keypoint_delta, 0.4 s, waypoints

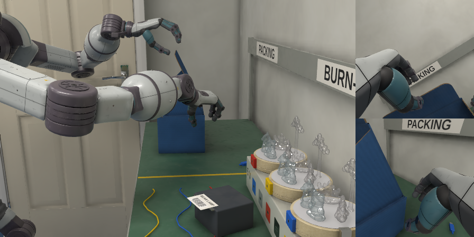R 88 386 1469, 1 86 50, 87 -25 42, 60, tips 22 18 154, 30 98 155, 6 98 154. L -28 117 1614, 71 70 -1, -70 71 2, 42, tips 22 -27 153, 29 -90 155, 6 -90 154. Base. Camera 538, -1 25 97, 100 2 0

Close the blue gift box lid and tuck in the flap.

R493524532496501497503500501t500499500i500500500m500500500 L512541500510490499490509499t500494500i500508500m500509500 B500500500
